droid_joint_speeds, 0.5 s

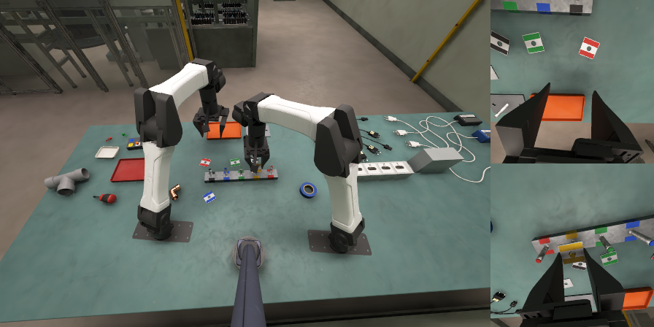R joints 46 32 75 75 91 39, 299 -14 874, -1 -2 -100, -12 99 -2, 39. L joints 17 38 57 87 90 14, 419 178 909, -4 1 -100, 5 100 1, 75. Camera -88 5 1435, 58 4 -81, 6 -100 0

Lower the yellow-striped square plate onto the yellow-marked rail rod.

[0.00, 0.00, 0.18, -0.21, -0.01, 0.00, 0.61, 0.00, 0.00, 0.00, 0.00, 0.00, 0.00, 0.00]
